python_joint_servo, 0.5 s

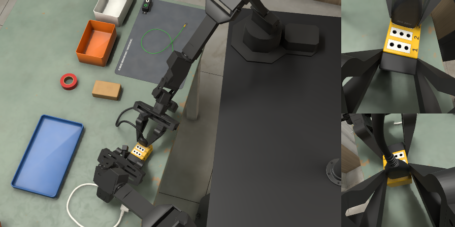R joints 48 30 106 116 16 53, 399 -20 48, 32 72 -61, 91 -42 -1, 34. L joints 37 47 71 47 62 78, 420 35 21, -29 -59 -76, -90 44 0, 45. Camera 190 592 1423, 9 -46 -88, -99 -14 -3
right.servo_j([0.835, 0.524, 1.856, 2.024, 0.277, 0.919])
right.gripper.move(0.034)
left.servo_j([0.646, 0.828, 1.243, 0.815, 1.079, 1.360])
left.gripper.move(0.045)

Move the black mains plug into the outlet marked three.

right.servo_j([0.832, 0.515, 1.874, 2.002, 0.275, 0.932])
right.gripper.move(0.055)
left.servo_j([0.638, 0.840, 1.243, 0.806, 1.097, 1.363])
left.gripper.move(0.066)
